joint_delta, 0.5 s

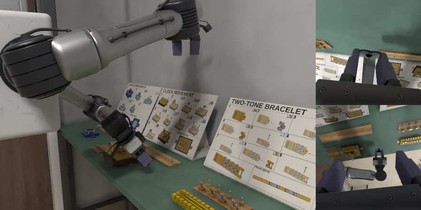R joints 108 1 -84 52 -79 106 -126, 607 22 452, 0 0 -100, 0 -100 0, 94. L joints 57 18 -95 122 19 -96 -88, 386 -19 75, 57 -10 -81, 16 99 -1, 33. Torso joints 356. Base. Camera -39 -776 424, 53 83 -17, 84 -54 -2

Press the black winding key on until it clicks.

R499500500502500499501500 L515566618509796410727467 T501 B500500500
